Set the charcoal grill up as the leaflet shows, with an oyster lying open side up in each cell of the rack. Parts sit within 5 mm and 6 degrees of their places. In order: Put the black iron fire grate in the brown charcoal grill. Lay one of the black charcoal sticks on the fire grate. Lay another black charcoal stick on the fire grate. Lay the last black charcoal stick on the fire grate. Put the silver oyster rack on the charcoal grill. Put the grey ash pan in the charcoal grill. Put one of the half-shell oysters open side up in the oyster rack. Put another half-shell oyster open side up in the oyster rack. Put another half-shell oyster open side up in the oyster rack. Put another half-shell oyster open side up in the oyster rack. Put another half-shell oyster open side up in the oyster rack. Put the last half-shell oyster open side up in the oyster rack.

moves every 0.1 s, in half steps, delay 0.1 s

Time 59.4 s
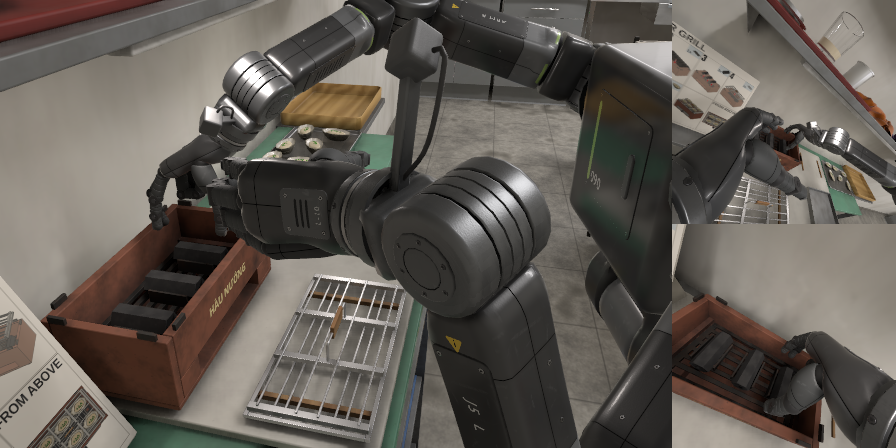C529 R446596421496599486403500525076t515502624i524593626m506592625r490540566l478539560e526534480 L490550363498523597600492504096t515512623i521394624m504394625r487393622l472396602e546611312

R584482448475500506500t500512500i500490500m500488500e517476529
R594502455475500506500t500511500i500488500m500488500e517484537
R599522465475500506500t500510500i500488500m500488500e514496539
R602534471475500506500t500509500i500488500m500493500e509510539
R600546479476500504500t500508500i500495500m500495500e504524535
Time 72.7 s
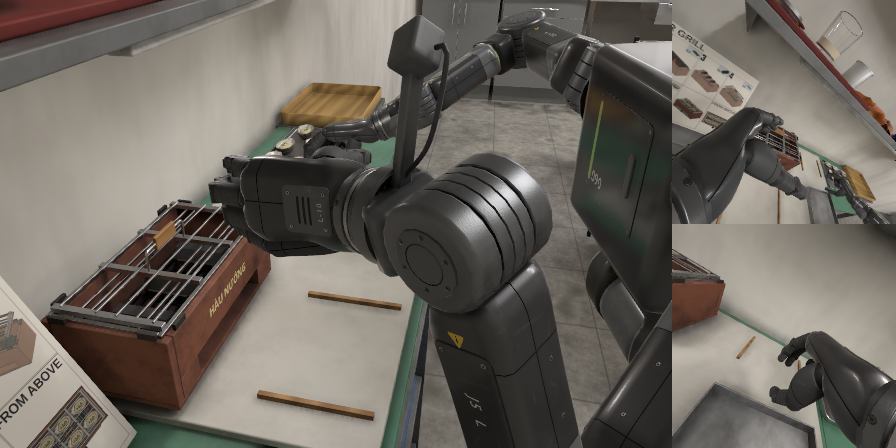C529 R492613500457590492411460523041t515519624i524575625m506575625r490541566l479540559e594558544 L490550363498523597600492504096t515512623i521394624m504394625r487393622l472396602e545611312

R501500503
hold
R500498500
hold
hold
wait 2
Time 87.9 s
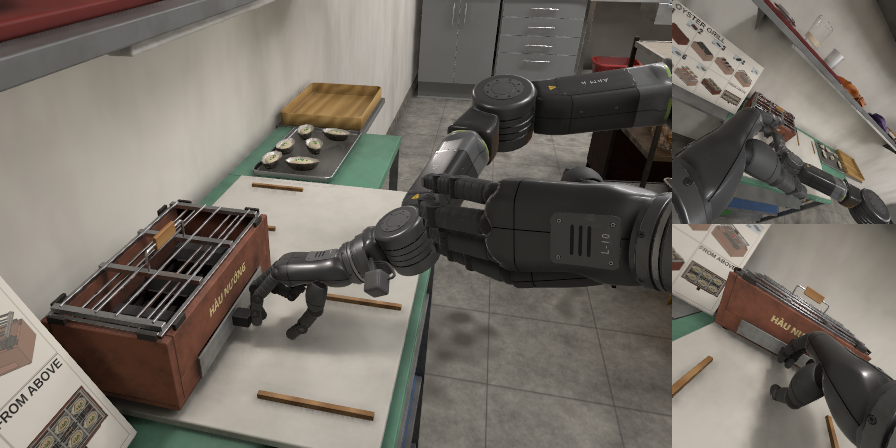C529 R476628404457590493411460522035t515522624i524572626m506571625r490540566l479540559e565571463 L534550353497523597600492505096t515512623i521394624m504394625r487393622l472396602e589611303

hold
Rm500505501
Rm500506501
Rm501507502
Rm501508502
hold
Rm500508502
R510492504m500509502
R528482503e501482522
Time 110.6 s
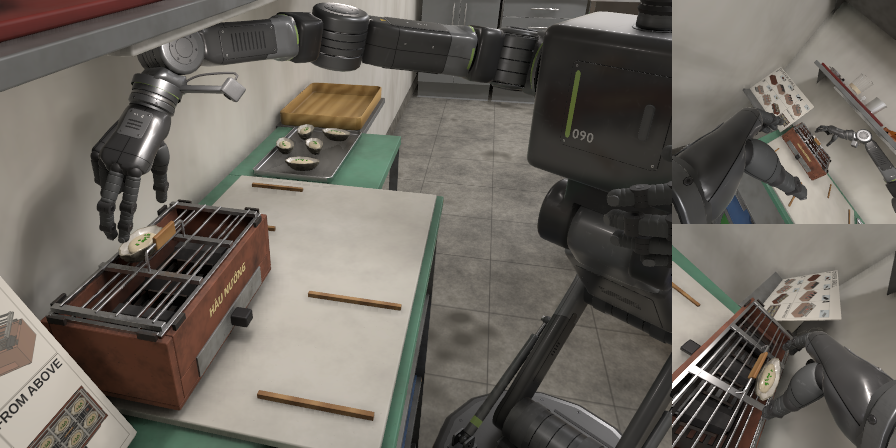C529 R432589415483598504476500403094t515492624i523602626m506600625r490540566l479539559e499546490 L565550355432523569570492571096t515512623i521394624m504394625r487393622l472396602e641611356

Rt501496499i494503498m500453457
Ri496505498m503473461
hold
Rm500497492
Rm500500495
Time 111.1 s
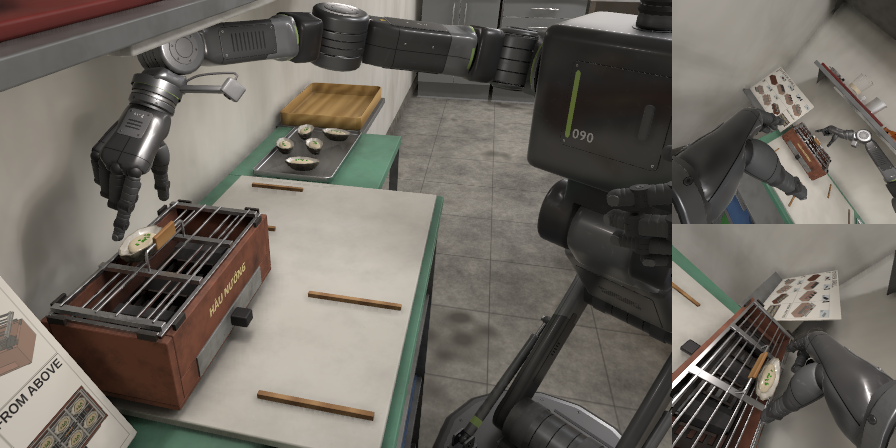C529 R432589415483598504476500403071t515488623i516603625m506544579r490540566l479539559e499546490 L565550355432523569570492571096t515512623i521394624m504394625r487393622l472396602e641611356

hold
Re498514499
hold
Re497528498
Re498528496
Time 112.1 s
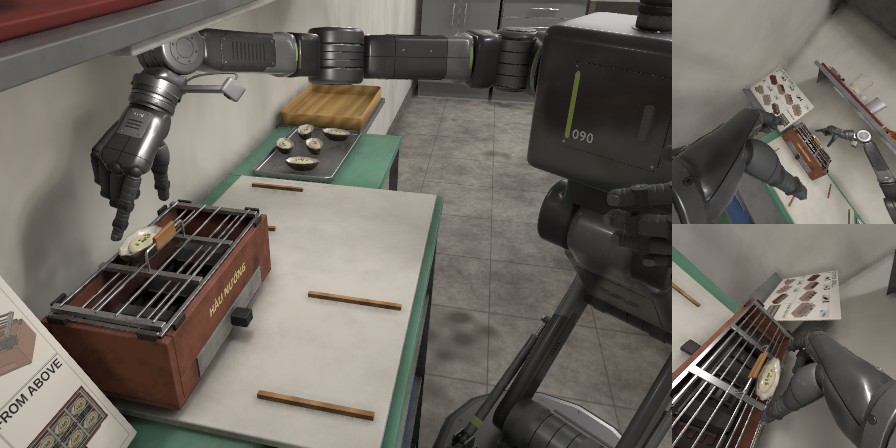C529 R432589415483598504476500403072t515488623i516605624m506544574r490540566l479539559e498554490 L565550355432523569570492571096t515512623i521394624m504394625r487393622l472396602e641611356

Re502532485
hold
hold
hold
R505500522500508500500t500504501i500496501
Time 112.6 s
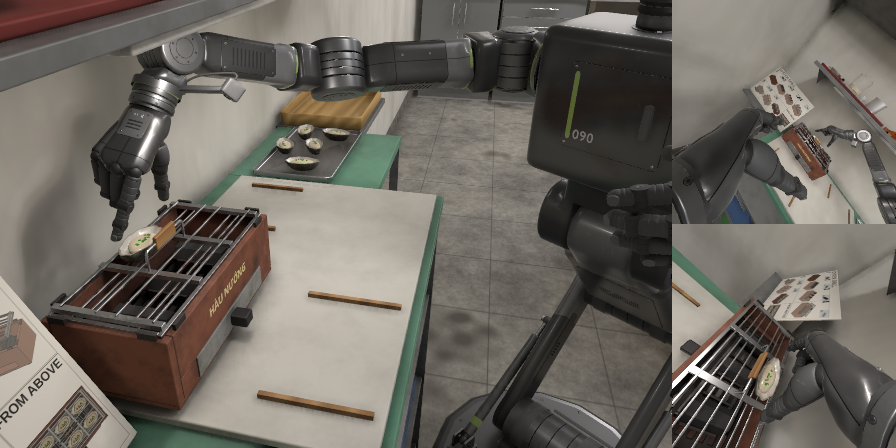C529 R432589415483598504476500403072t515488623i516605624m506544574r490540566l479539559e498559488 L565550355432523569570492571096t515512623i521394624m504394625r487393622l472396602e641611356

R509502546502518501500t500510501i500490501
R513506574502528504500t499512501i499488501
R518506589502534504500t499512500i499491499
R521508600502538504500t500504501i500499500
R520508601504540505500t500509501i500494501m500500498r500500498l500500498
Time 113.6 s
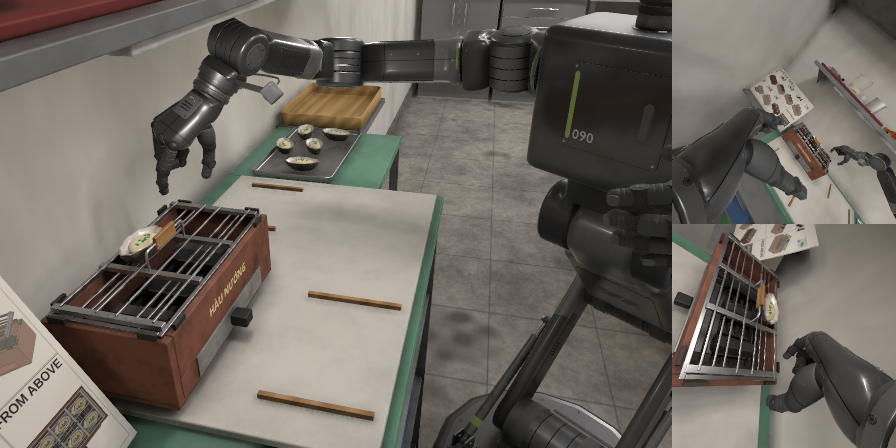C529 R438593452482597517432500427041t515508625i515584626m506544573r490540565l479539559e500566528 L565550355432523569570492571096t515512623i521394624m504394625r487393622l472396602e641611356

R521510600505540503500t500494499r500500502
R519512599505540503500
R518514600505540503500
R518516600506540501500
R519516599506540501500
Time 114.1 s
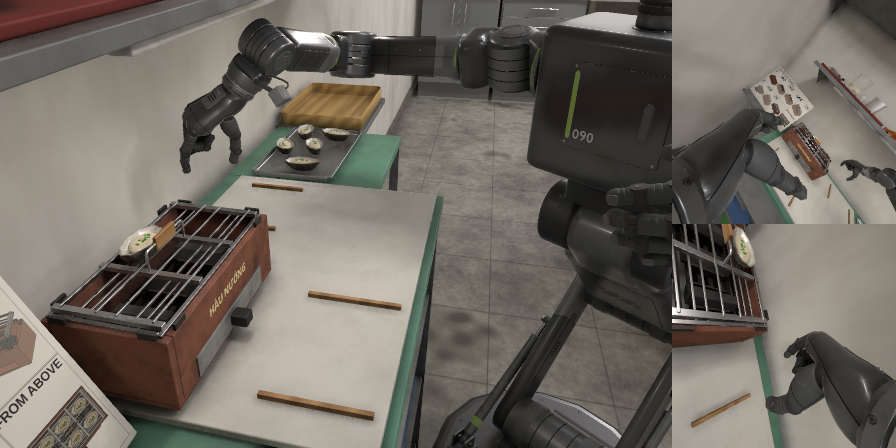C529 R443597477486596526411500454047t515504624i515589626m506544574r490540566l479539560e507565545 L565550355432523569570492571096t515512623i521394624m504394625r487393622l472396602e640611356

R518516600507540500500
R518516600507540500500
R519518599507540500500
R518520600507540500500
R518518600507540500500
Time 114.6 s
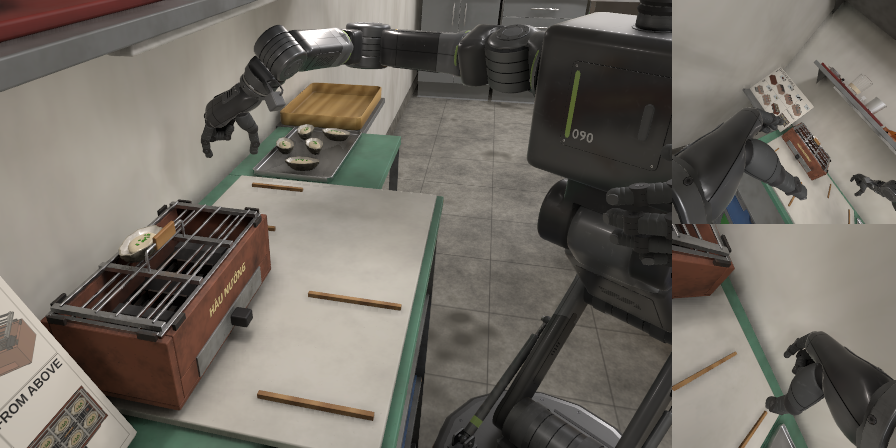C529 R447601503496594534401501487047t515504624i515589626m506544574r490540566l479539560e515563556 L565550356432523569570492571096t515512623i521394624m504394625r487393622l472396602e640611356

R518520600507540500500
R519520599507540500500
R518520600507540497500
R515518601507540497500
R515518601506540499500
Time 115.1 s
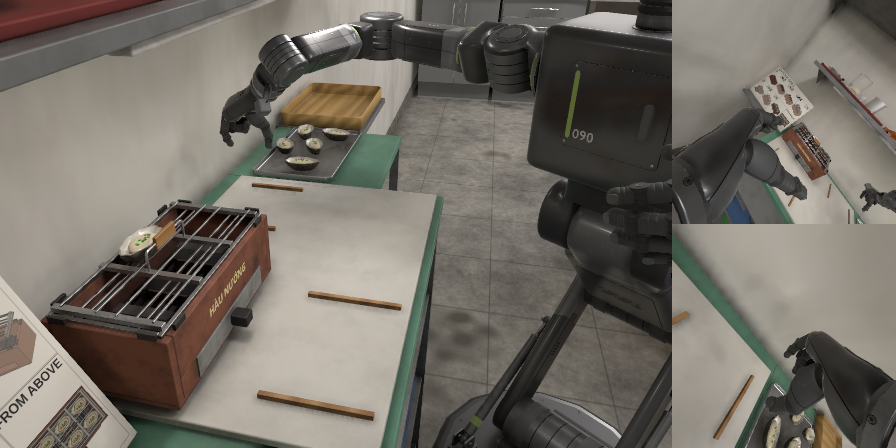C529 R451607528509592538402501521047t515504624i515589626m506544574r490540566l479539560e523559565 L565550356432523569570492571096t515512623i521394624m504394625r487393622l472396602e640611356

R516520599506538499500
R518520600507540497500
R518520600507540497500
R516518599507540497500e513500513
R517518602507538497500
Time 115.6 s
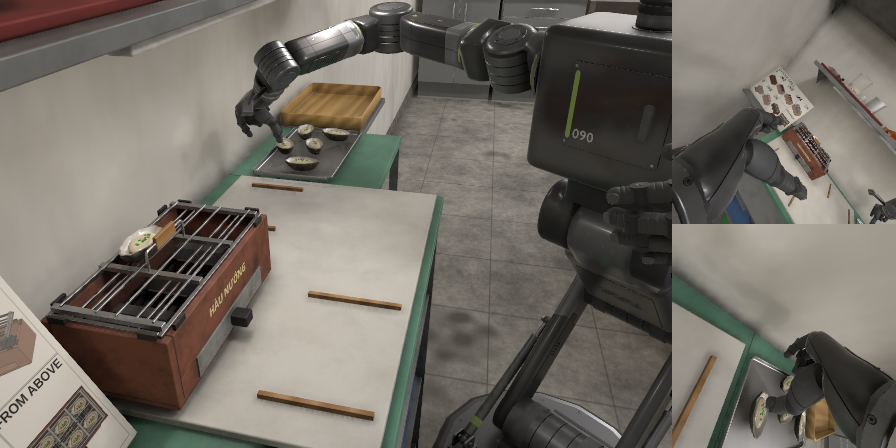C529 R456612553524590536415501553047t515504624i515589626m506544574r490540566l479539560e528556569 L565550356432523569570492571096t515512623i521394624m504394625r487393622l472396602e640611356

R516518599505538496500
R517520602505540496500
R517520598505540496500
R517528595505538496500
R515536582504532498500
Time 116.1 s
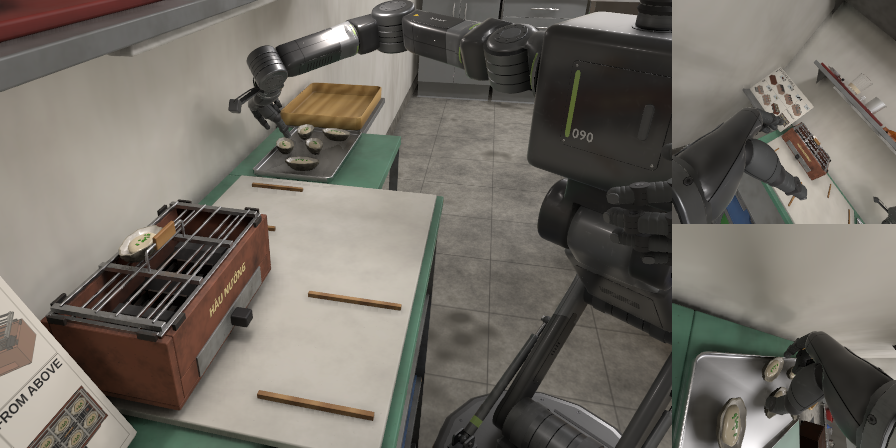C529 R461618581540587528440501580047t515504624i515589626m506544574r490540566l479539560e530556570 L565550356432523569570492571096t515512623i521394624m504394625r487393622l472396602e641611356

R513540555503520499500
R508538526503508499500
R506524506503502499500
hold
hold
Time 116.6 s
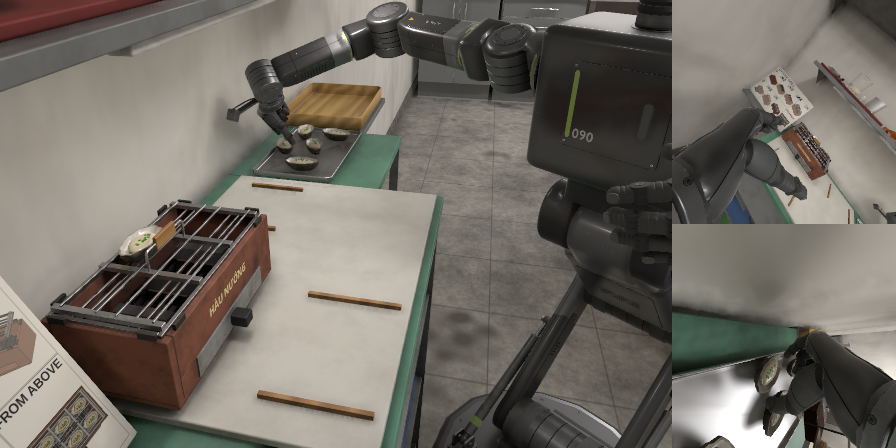C529 R463626591544586524451500587047t515504624i515589626m506544574r490540566l479539560e528557569 L565550356432523569570492571096t515512623i521394624m504394625r487393622l472396602e641611356

hold
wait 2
R499498497
R499498494
hold
hold
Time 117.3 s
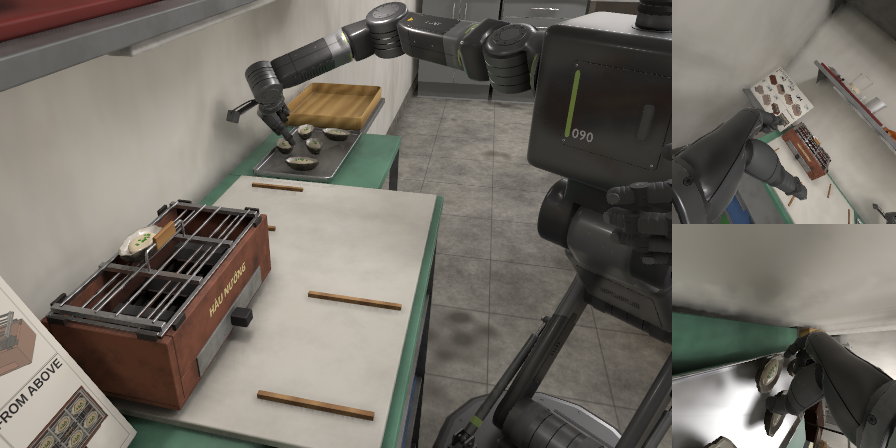C529 R463627590544586525451500587047t515504624i515589626m506544574r490540566l479539560e528557569 L565550356432523569570492571096t515512623i521394624m504394625r487393622l472396602e641611356

hold
R501498498500492500500
R501498498500486500500
R503498499500476500500
R504500498499470502500
R504500498500466500500
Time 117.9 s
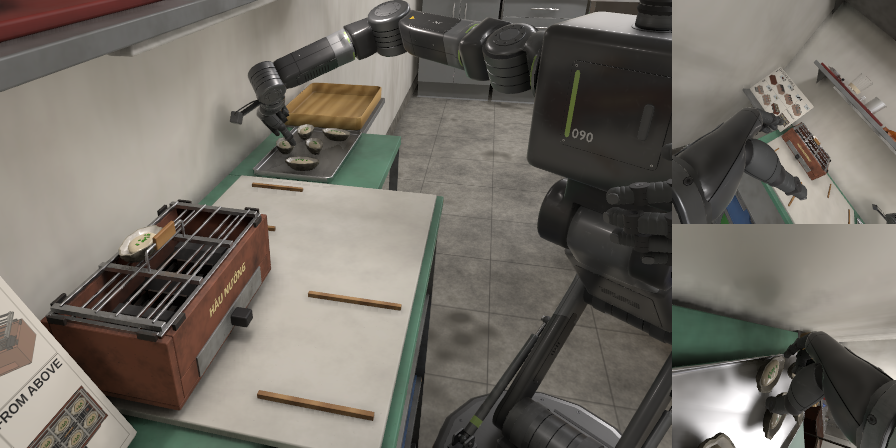C529 R462627590542586528443500582047t515504624i515589626m506544574r490540566l479539560e530556570 L565550356432523569570492571096t515512623i521394624m504394625r487393622l472396602e641611356

R504500498500466500500
R503500499500464500500
R503502499499466502500
R503504499499470502500
R503508499500476500500
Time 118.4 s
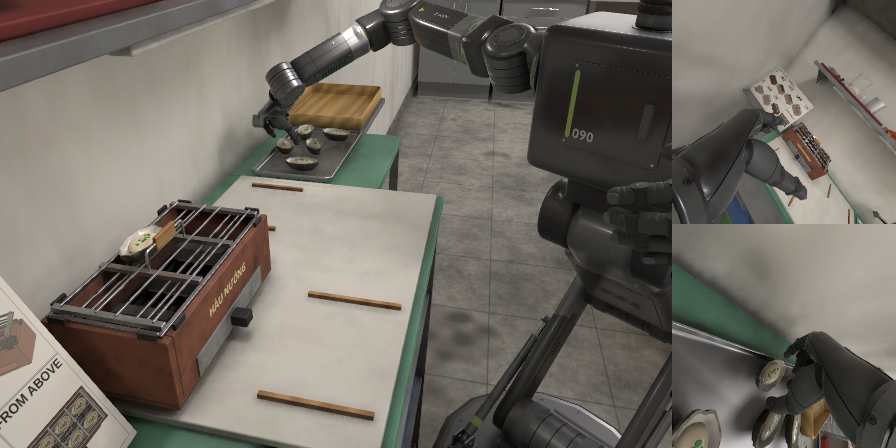C529 R463628591531586539422500562047t515504624i515589626m506544574r490540566l479539560e537551574 L565550356432523569570492571096t515512623i521394624m504394625r487393622l472396602e641611356

R501516498500484500500
R501522498
R499516497
hold
hold
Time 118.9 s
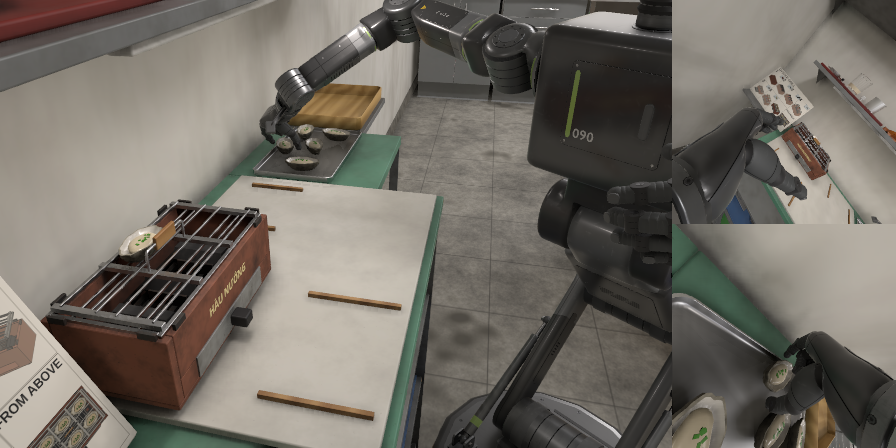C529 R463632591526587542415500553047t515504624i515589626m506544574r490540566l479539560e538550575 L565550356432523569570492571096t515512623i521394624m504394625r487393622l472396602e641611356

Rt500504500i500499499
Rt500507500i500497499
Ri500496500
Rt500505500i500494500
Rt500505500i500494500
Rt500504500i500495500
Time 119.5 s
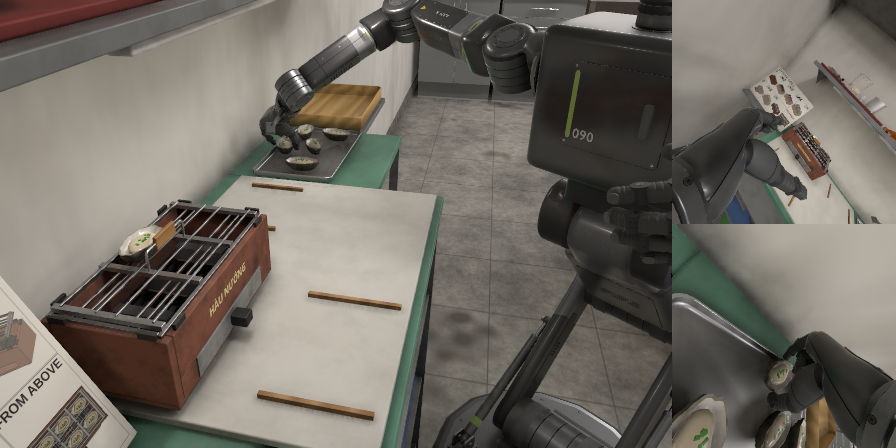C529 R463632591526587542415500553038t515511624i515583625m506544574r490540566l479539560e538550575 L565550356432523569570492571096t515512623i521394624m504394625r487393622l472396602e641611356

Rt500499500i500499500
Rt500503500i500495500m500500499r500500499l500500499
Rt501508500i501490500m500500497r500500497l500500497
Rt501512499i501488499
R501496498m500500497r500500497l501501497
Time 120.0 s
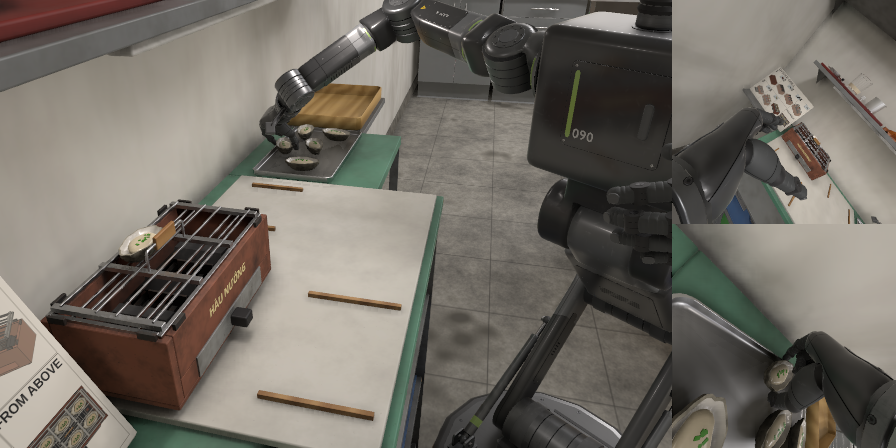C529 R463632591526587542415500553035t515512624i515580625m506544572r490540564l479539558e538550575 L565550356432523569570492571096t515512623i521394624m504394625r487393622l472396602e641611356

R501484498t500513499i501488499m500500497r500500497l501501498
R501470498t500511499i501489499m500500497l501501498
R501454498t500509499i501488499m500500497r500500497l500500498
R501444498t501511498i501488498m500500497l500500498e520496510
R501448498m500500497r500501497l500500498
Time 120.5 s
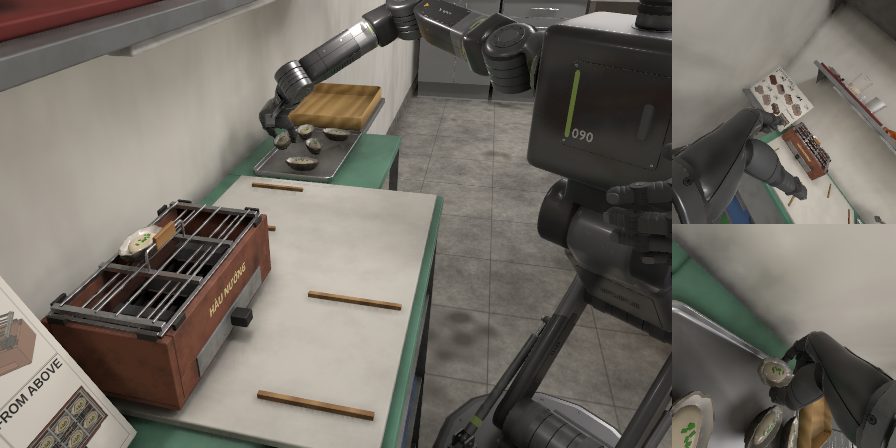C529 R463626591526587542415500553026t515518624i515574625m506544568r490540560l479540554e540549576 L565550356432523569570492571096t515512623i521394624m504394625r487393622l472396602e641611356

R501460498m500500497l500501498
R499478497m500500497r500501498l500501498
R499488497
Rm500501498r500501499l500501499
hold
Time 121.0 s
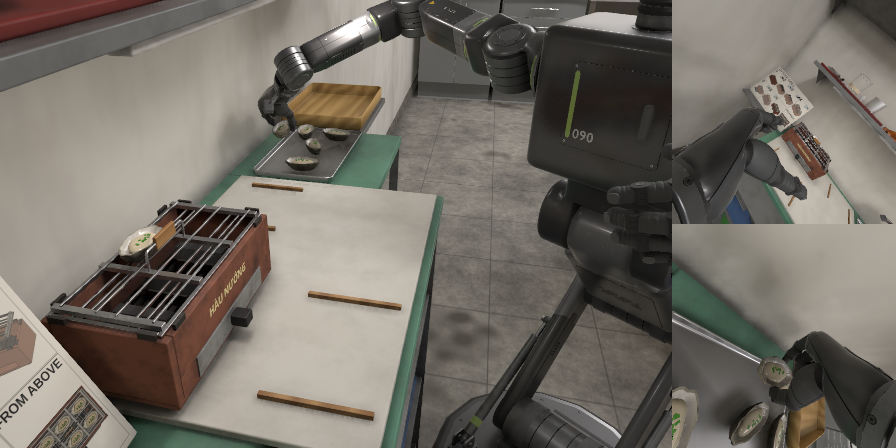C529 R463619591526587542415500553025t516519624i515574625m506544563r490541557l478541551e542548577 L565550356432523569570492571096t515512623i521394624m504394625r487393622l472396602e641611356

R501498498
Rr499501499
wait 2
R499494483500492500500
R497492467500482500500
R494488452500470500500
R494486442498464499500
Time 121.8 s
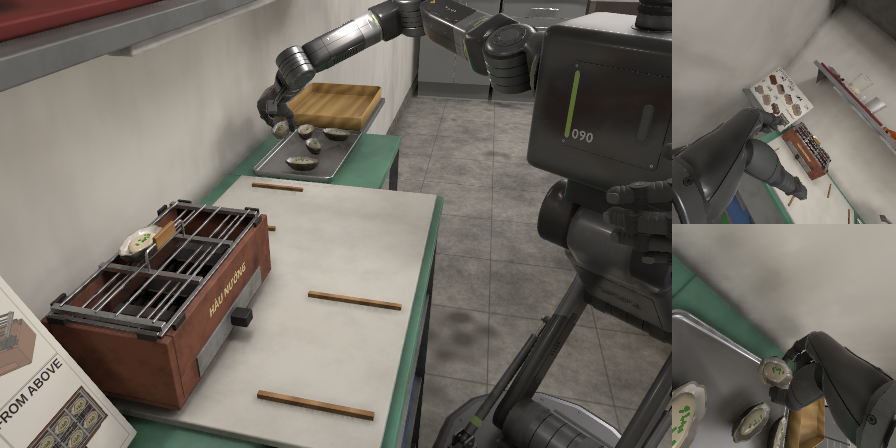C529 R462619587523587544411500546026t516519624i515574625m506545562r490542556l478542551e543548577 L565550356432523569570492571096t515512623i521394624m504394625r487393622l472396602e641611356

R493482435498460499500
R492482434498460499500
R492484434498458499500
R492486434498458499500
R493484435498458499500
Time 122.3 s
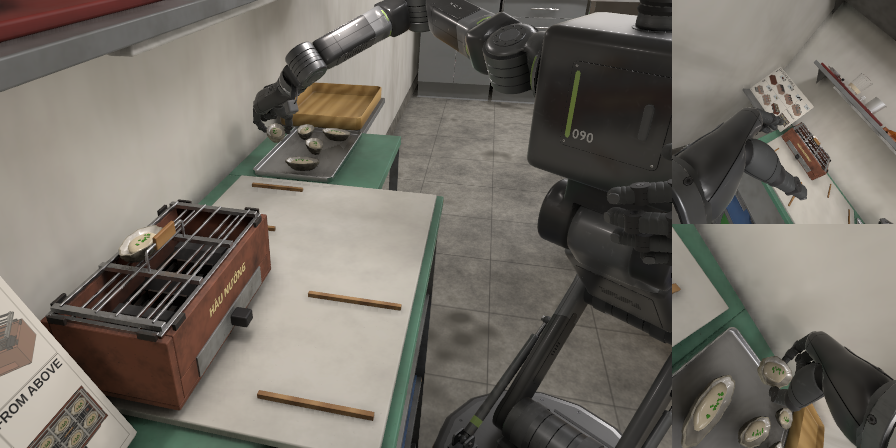C529 R460615572508587549401501513026t516519624i515574625m506545562r490542556l478542551e546545578 L565550356432523569570492571096t515512623i521394624m504394625r487393622l472396602e641611356

R493484435498458499500
R493484435498460499500
R492484434498460499500
R492484434498458499500
R492484434498458499500
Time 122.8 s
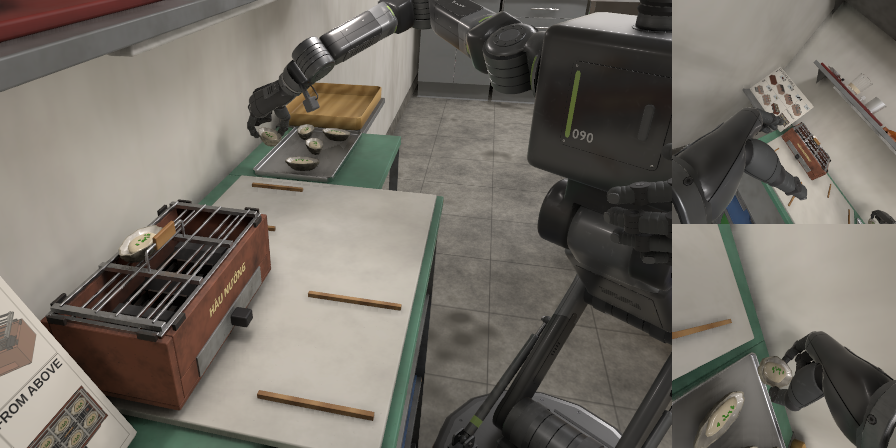C529 R457612556491587548402502478026t516519624i515574625m506545562r490542556l478542551e548544579 L565550356432523569570492571096t515512623i521394624m504394625r487393622l472396602e640611356

R492484436498460499500e499506502
R493484435498460499500
R492484436498458499500
R493486435498458499500
R492484436498458499500
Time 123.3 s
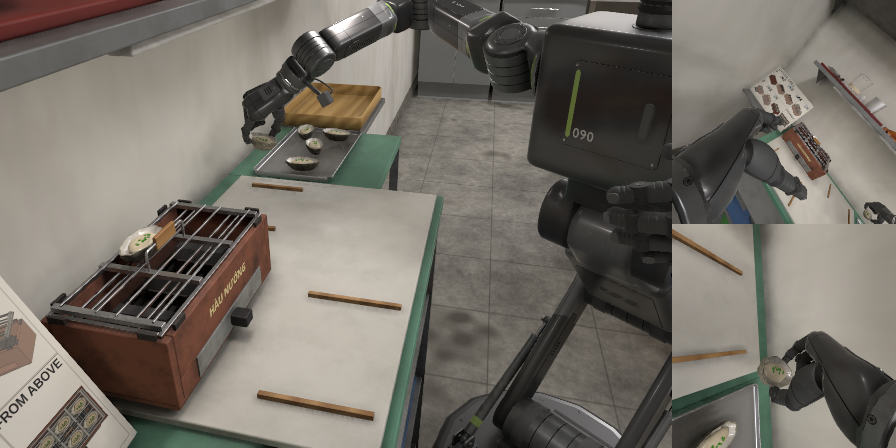C529 R454609540476588541416503445026t516519624i515574625m506545562r490542556l478542551e547545579 L565550356432523569570492571096t515512623i521394624m504394625r487393622l472396602e641611356

R492484436498458499500
R489484437499460497500
R491484435499460497500
R491484438499458497500
R492484436500458500500
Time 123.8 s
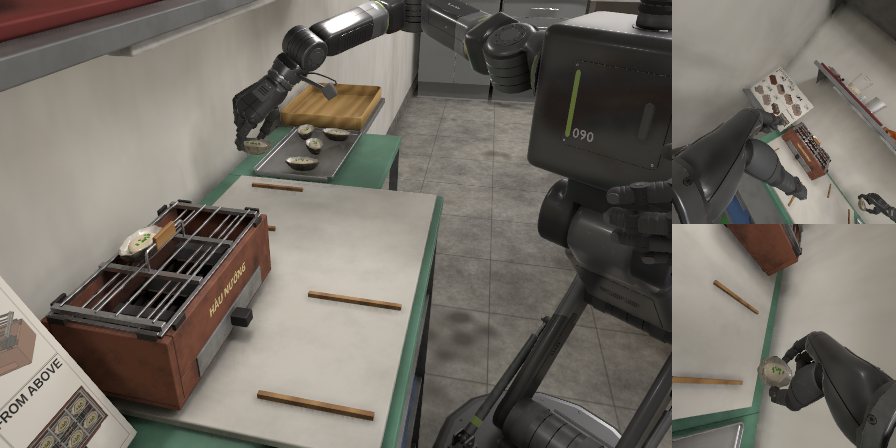C529 R452605525465589530440504420026t516519624i515574625m506545562r490542556l478542551e542546577 L565550356432523569570492571096t515512623i521394624m504394625r487393622l472396602e641611356

R491484438500458500500
R491484435500458500500
R489484437501458498500
R489484437501458498500
R492484436501458498500
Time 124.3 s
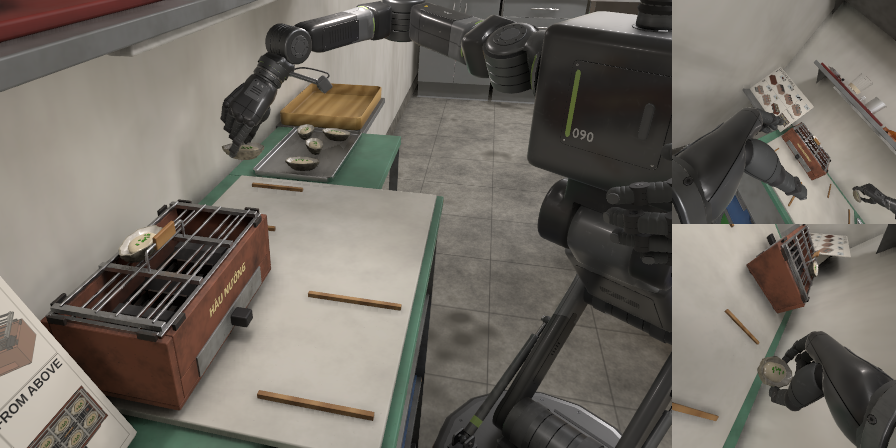C529 R449602509458589516472505404026t516519624i515574625m506545562r490542556l478542551e535551573 L565550356432523569570492571096t515512623i521394624m504394625r487393622l472396602e641611356

R491484438500460500500
R491484435500458500500
R489484437501460498500
R489484437501458498500
R489484437501458498500
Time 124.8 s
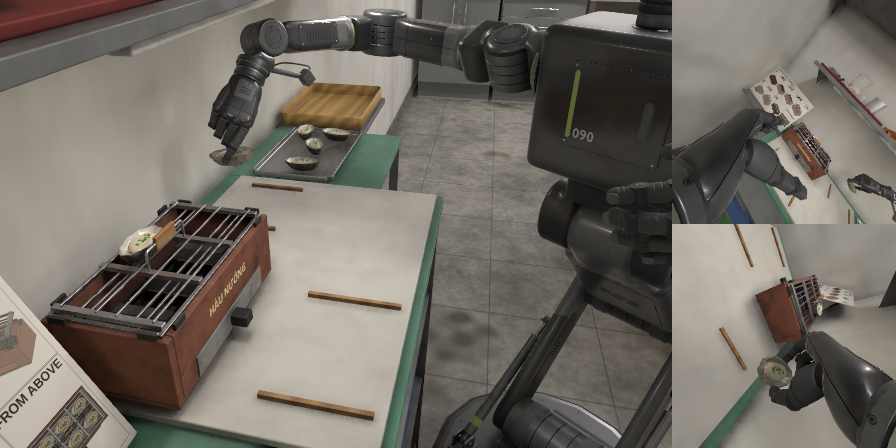C529 R446599493456590501507505400026t516519624i515574625m506545562r490542556l478542551e524558565 L565550356432523569570492571096t515512623i521394624m504394625r487393622l472396602e641611356

R491484438501458498500
R491484438501460498500t499511498
R490482440502460501500
R489482437502460501500
R489484437503458499500
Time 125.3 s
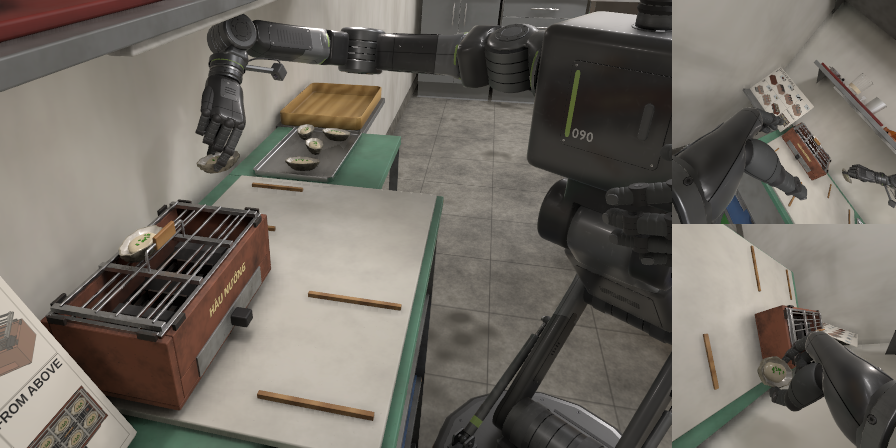C529 R443596478459590486542506409026t515519624i515574625m506545562r490542556l478542551e511565551 L565550356432523569570492571096t515512623i521394624m504394625r487393622l472396602e641611356

R489484437503460499500e453502412
R489484437503460499500e460494409
R489484437503460499500e464488402
R490484440501460498500e468482396
R490484444502462501500t502511499
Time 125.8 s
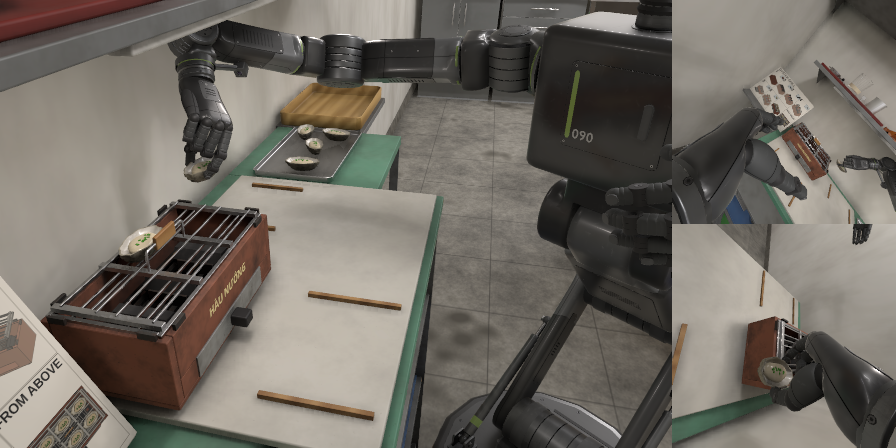C529 R441593462467591475570506429026t515519624i515574625m506545562r490542556l478542551e501565529 L565550356432523569570492571096t515512623i521394624m504394625r487393622l472396602e640611356

R492486455502470501500
R498490468502480501500
R501494487
R502494497
R502496501500500500500
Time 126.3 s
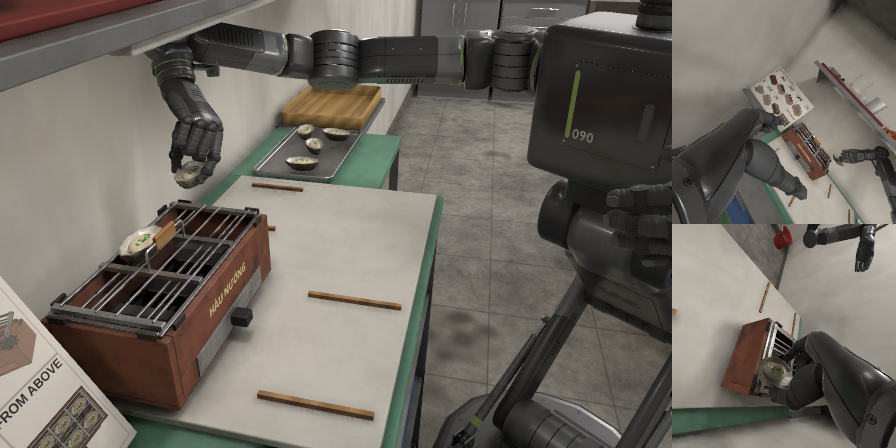C529 R439591453472591469583507444026t516519624i515574625m506545562r490542556l478542551e497561510 L565550355432523569570492571096t515512623i521394624m504394625r487393622l472396602e641611356

hold
hold
hold
hold
R505496503
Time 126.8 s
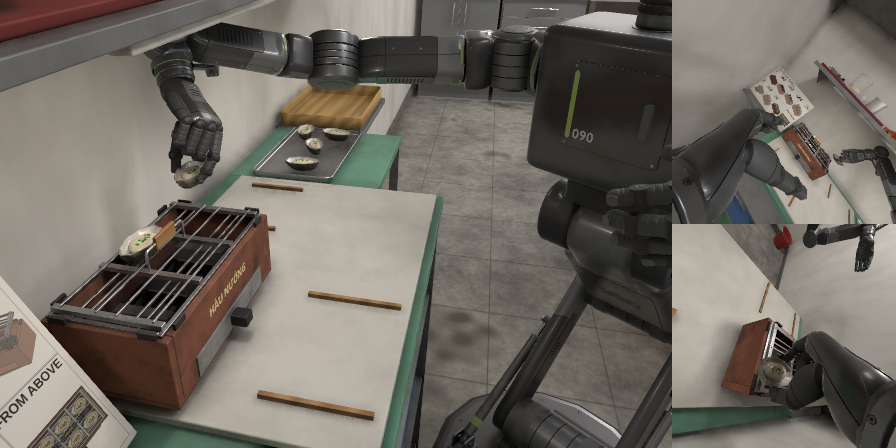C529 R439591453472591469583506444026t516519624i515574625m506545562r490542556l478542551e497560510 L565550355432523569570492571096t515512623i521394624m504394625r487393622l472396602e641611356

hold
hold
Rt500512498
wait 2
B504503500
B513510502
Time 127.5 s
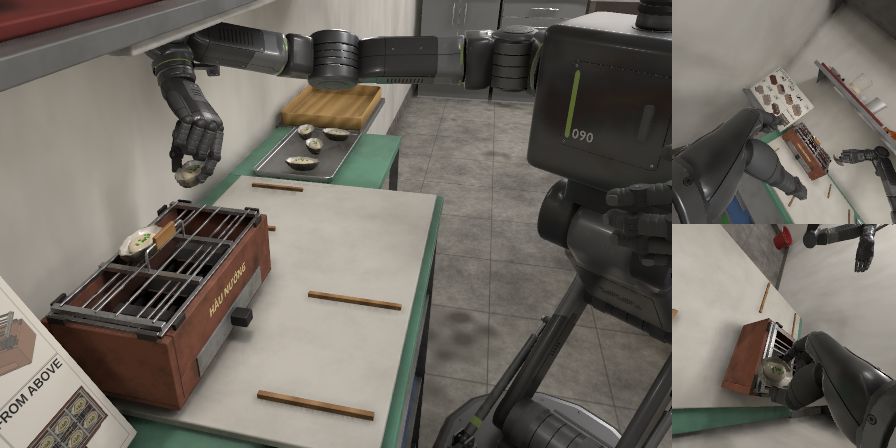C529 R439591453472591469583506444026t516519624i515574625m506545562r490542556l478542551e497561510 L565550355432523569570492571096t515512623i521394624m504394625r487393622l472396602e641611356

B524518503
B530522504
B526519503
B515511502
hold
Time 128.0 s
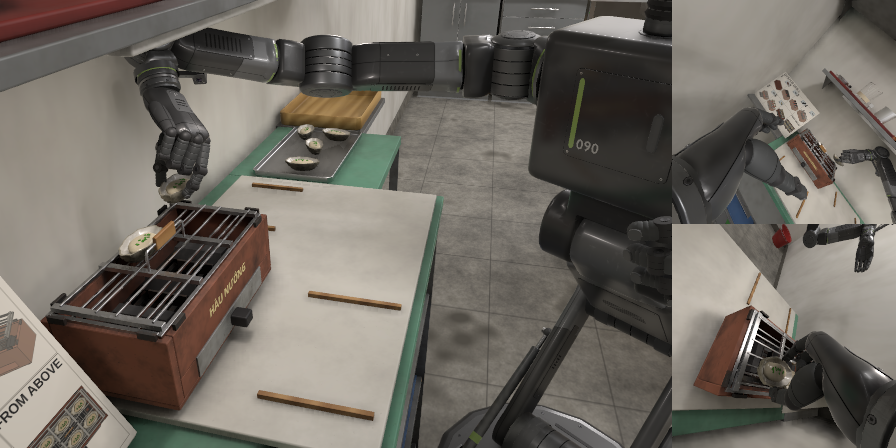C529 R436591437472591469583507445026t516519624i515574625m506545562r490542556l478542551e493561496 L563551340431523569569492572096t515512623i521394624m504394625r487393622l472396602e639611343

hold
R506496518
hold
hold
hold
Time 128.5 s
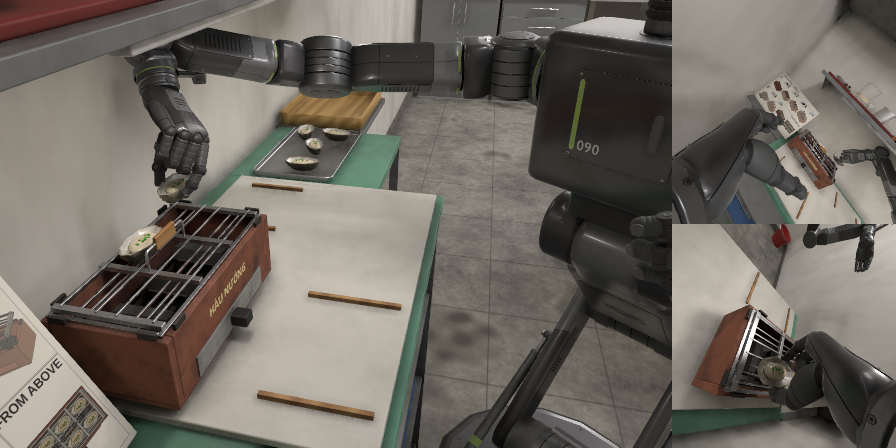C529 R436590439472591468583506445026t516519624i515574625m506545562r490542556l478542551e493561496 L563550342431523568569493572096t515512623i521394624m504394625r487393622l472396602e638611342

hold
hold
hold
hold
R502512501
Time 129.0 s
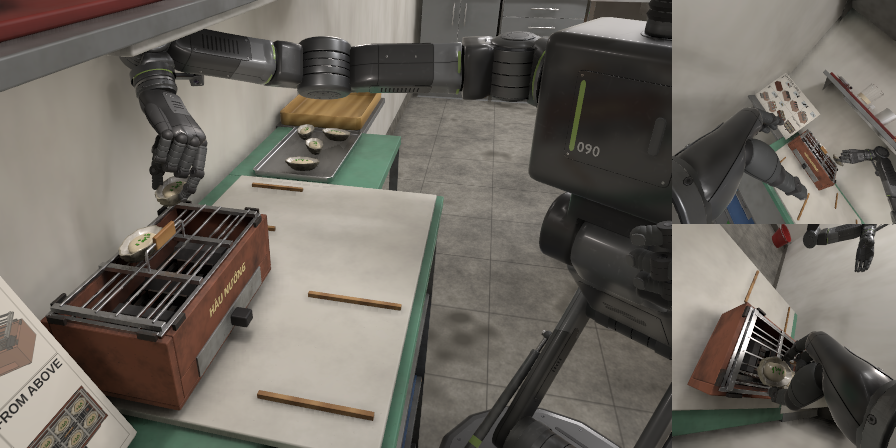C529 R436590437472591469583506445026t516519624i515574625m506545562r490542556l478542551e493561495 L563550341431523569569492572096t515512623i521394624m504394625r487393622l472396602e638611342

R502524501
R501530503
R502524501
R503522502
R503516502t500509499i501492499
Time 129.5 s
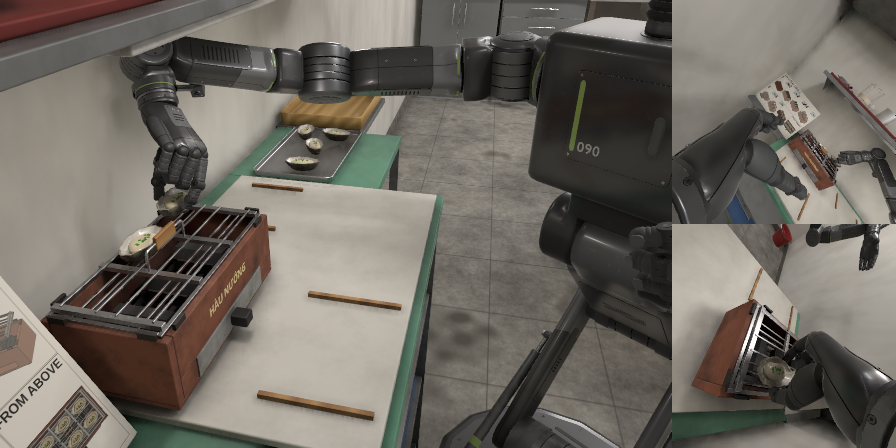C529 R436596437472591469583506445026t516519624i515574625m506545562r490542556l478542551e493563496 L563550341431523569569492572096t515512623i521394624m504394625r487393622l472396602e638611342

R502510501t500503500i500497500
Rt500499500i500501500
R503498499t500499500i500501500
Rt500498500i500502500
Rt500498500i500502500
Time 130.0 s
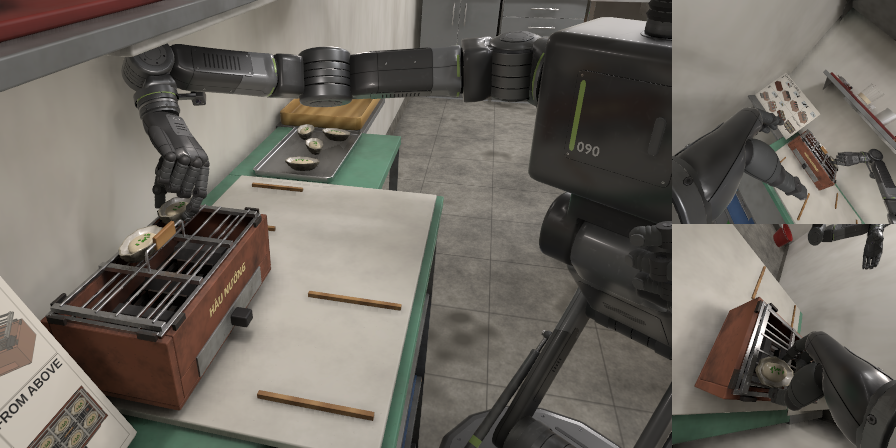C529 R436599437472591469583506445028t516517625i515576626m506545562r490542556l478542551e493565496 L563550341431523569569492572096t515512623i521394624m504394625r487393622l472396602e638611342

Rt500494500i500505500m500499502r500499501l500499501
Rt500493500i500507500m500499506r500497503l500500503
Rm500498507r500498506l500499504
Rm500499507l501498506
Rm500500506
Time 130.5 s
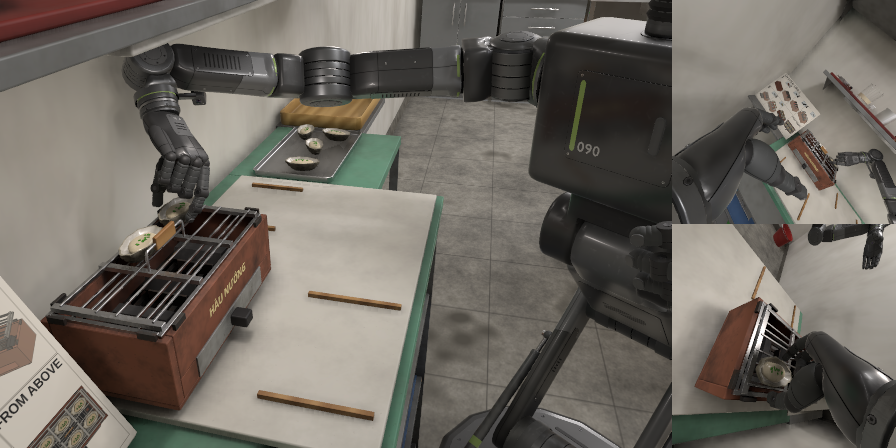C529 R436599438472591469583506445038t516510625i515583626m506543568r490540559l478541554e493565496 L563550341431523569569492572096t515512623i521394624m504394625r487393622l472396602e638611342

Rr500500502l500500502
Rr500500502l500500502
hold
Rt499501500m500500501r500500502l501499502
Rr500500502
hold
R499496502
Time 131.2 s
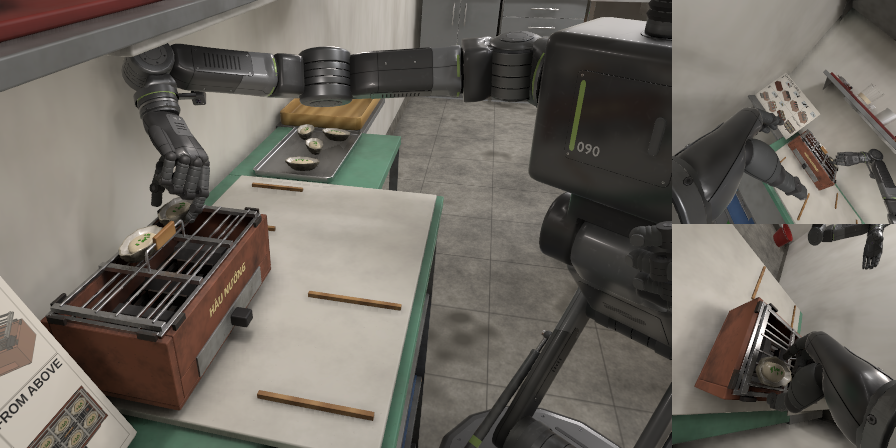C529 R436599438472591469583506445039t515510625i515584626m506543574r490540565l479539560e493565496 L563550341431523569569492572096t515512623i521394624m504394625r487393622l472396602e638611342

R498496503t500504500i500495500
hold
hold
Rt500503500i500495500
Rt500503500i500495500
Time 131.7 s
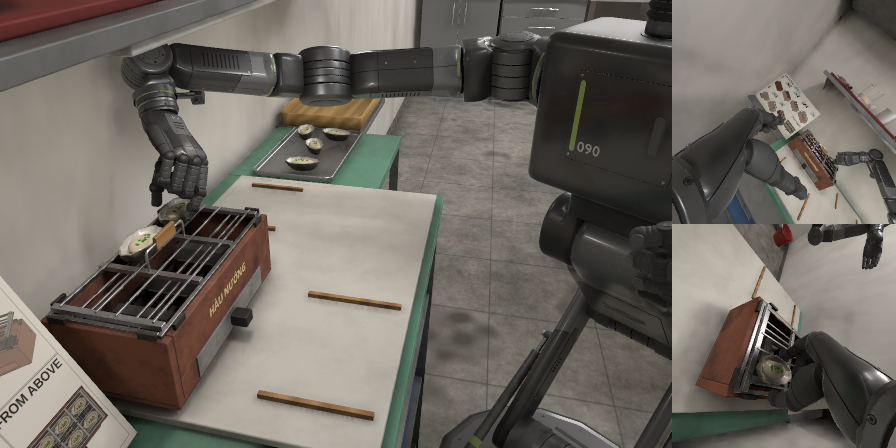C529 R435599438472591469583506445033t515513625i515579626m506543574r490540566l479539560e493565496 L563550341431523569569492572096t515512623i521394624m504394625r487393622l472396602e638611342

Rt500503500i500495500
Rt500504500i500494500
Rt500504500i500494500
Rt500501500i500499500
R502498501t500504499i500496499m500500499l500500499
Rt501509498i501491498m500500497r500501498l500500498
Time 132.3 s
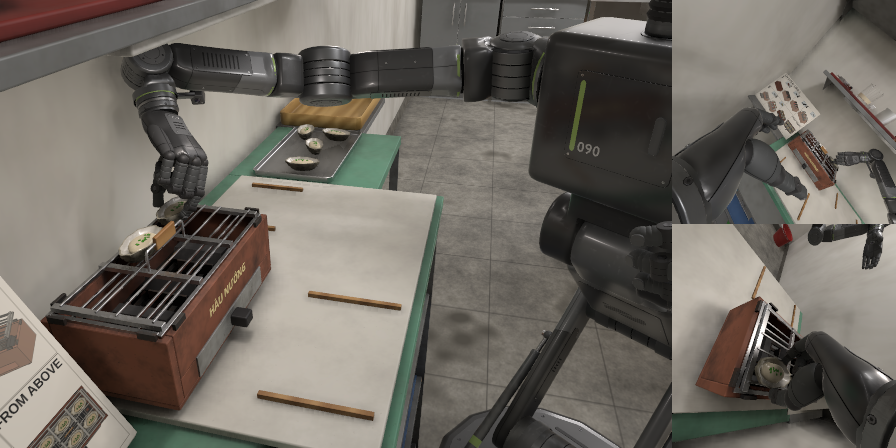C529 R435599438472591469583506445027t515516625i515574626m506543574r490540566l479539560e493565496 L563550341431523569569492572096t515512623i521394624m504394625r487393622l472396602e638611342

Rt501512498i501488497r500500497l501500497
R503496499m500500497
R502492497t501511499i501489498m500500497r500500497l501501497
R500492496t501507499i501491499m500500497r500500497
R500498493500498500500t500507499m500500497l500500498
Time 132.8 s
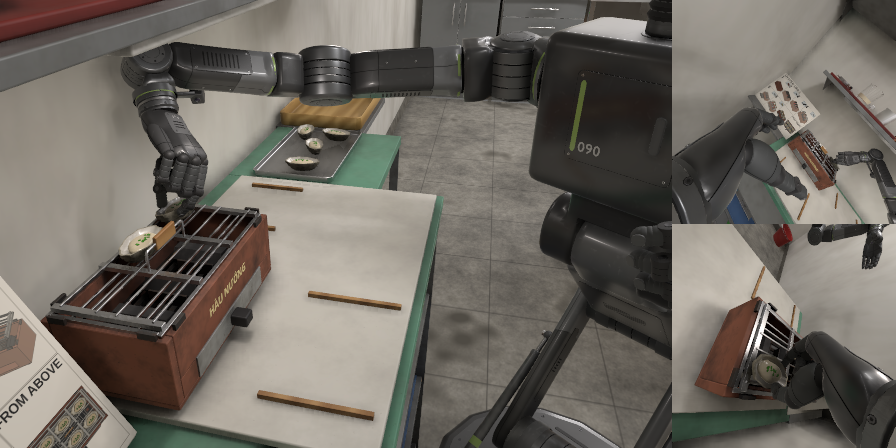C529 R435598437472591469583506445015t516525624i516566624m506543570r490540562l479540556e493564495 L563550341431523569569492572096t515512623i521394624m504394625r487393622l472396602e638611342

R500504496t500504499i500496499m500500499r500500499
Rt500500499i500501500m500500502r500500502l500500501
Rt500499500i500502500r500500502
Rt500498500i500502500
Rt500496501i500502500
